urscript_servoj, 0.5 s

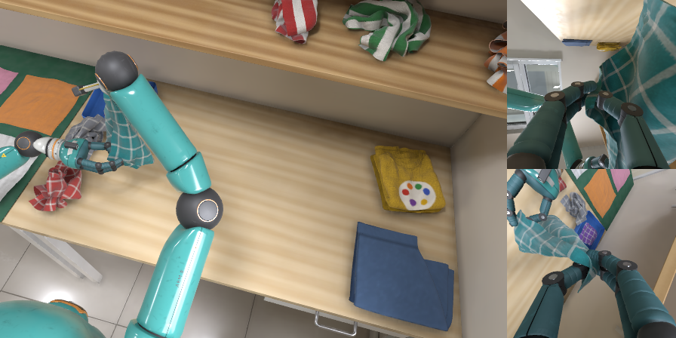R joints 129 38 -43 65 81 -88 12, 636 44 1207, 46 49 -74, 51 54 67, 0, tips 0 -3 145, 12 0 146, -12 3 148. L joints 68 59 -28 100 -48 45 30, 556 50 999, 14 -98 -13, 99 14 3, 0, tips 0 7 146, 12 -1 145, -12 -5 148. Torso joints 381. Base. Camera 109 -404 1842, 53 8 -84, 25 -97 6
servoj([2.2599, 0.6571, -0.7573, 1.1397, 1.4208, -1.5318, 0.2034]) # right
rq_move(255) # right
set_thumb([0.000, -0.003, 0.145]) # right
set_index([0.012, 0.000, 0.146]) # right
set_middle([-0.012, 0.003, 0.148]) # right
servoj([1.1851, 1.0360, -0.4945, 1.7377, -0.8432, 0.7877, 0.5225]) # left
rq_move(255) # left
set_thumb([0.000, 0.007, 0.146]) # left
set_index([0.012, -0.001, 0.145]) # left
set_middle([-0.012, -0.005, 0.148]) # left
set_torso([0.381])
set_base([0.000, 0.000, 0.0000])

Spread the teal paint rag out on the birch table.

servoj([2.2111, 0.7194, -0.7515, 1.2627, 1.3915, -1.5289, 0.3179]) # right
set_thumb([0.000, 0.025, 0.125]) # right
set_index([0.012, -0.021, 0.132]) # right
set_middle([-0.012, -0.023, 0.132]) # right
servoj([1.2462, 1.1676, -0.5457, 1.8011, -0.9459, 0.7710, 0.6093]) # left
set_thumb([0.000, -0.025, 0.126]) # left
set_index([0.012, 0.018, 0.134]) # left
set_middle([-0.012, 0.023, 0.132]) # left
